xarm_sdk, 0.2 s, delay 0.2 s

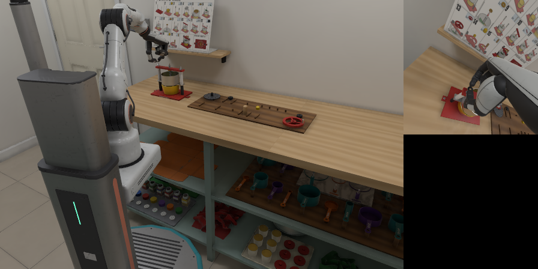R 795 147 1044, 3 -2 -100, 90 -43 3, 4, tips 24 48 155, 26 84 156, 9 64 89, -14 61 80, -31 59 72. Base. Camera -795 -582 1495, 84 25 -48, 27 -96 -3
arm.set_servo_cartesian([795.4, 146.6, 1043.8, 178.3, 0.3, 64.7])
arm.set_gripper_position(26)
arm.move_thumb(24.1, 48.2, 154.7)
arm.move_index(25.7, 83.9, 156.5)
arm.move_middle(9.0, 63.6, 88.8)
arm.move_ring(-14.1, 60.6, 79.6)
arm.move_little(-31.0, 59.1, 72.5)
base.move(0.0, 0.0, 0.0)

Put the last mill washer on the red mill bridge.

arm.set_servo_cartesian([795.3, 144.6, 1042.8, 178.4, 0.4, 64.8])
arm.set_gripper_position(0)
arm.move_thumb(25.1, 52.2, 153.1)
arm.move_index(26.3, 80.0, 154.8)
arm.move_middle(9.0, 63.2, 89.1)
arm.move_ring(-14.5, 60.4, 79.6)
arm.move_little(-30.4, 59.0, 72.5)
